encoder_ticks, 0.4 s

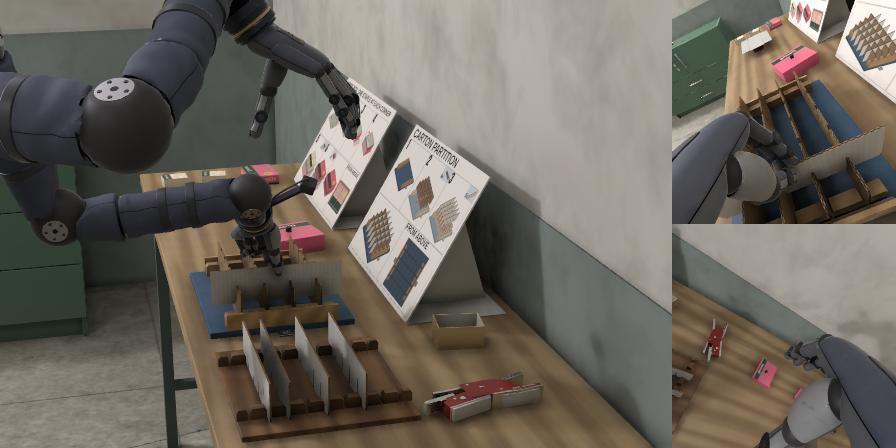R joints 87 27 -66 104 -123 101 -113, 558 -69 463, 0 0 -100, 100 0 0, 96, tips 15 -12 123, 21 106 124, 4 106 125, -13 107 122, -28 104 102. L joints 15 13 -2 84 -31 -93 103, 524 429 92, 25 14 -96, 21 -97 -9, 0, tips 15 -41 124, 24 -54 126, 7 -54 125, -10 -43 56, -22 -42 51. Torso joints 854. Base. Camera 509 -1454 789, 6 95 -31, 100 -7 -1
3040,2356,1298,3236,644,3195,757,96,15,-12,123,21,106,124,4,106,125,-13,107,122,-28,104,102,2221,2195,2022,3001,1695,995,3221,0,15,-41,124,24,-54,126,7,-54,125,-10,-43,56,-22,-42,51,854,0,0,2048

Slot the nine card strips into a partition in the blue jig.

3040,2356,1298,3236,644,3195,757,96,15,-12,123,21,106,124,4,106,125,-13,107,122,-28,104,102,2218,2194,2010,2946,1696,1039,3262,0,18,-58,117,22,-46,122,6,-47,121,-10,-43,56,-22,-42,51,854,0,0,2048
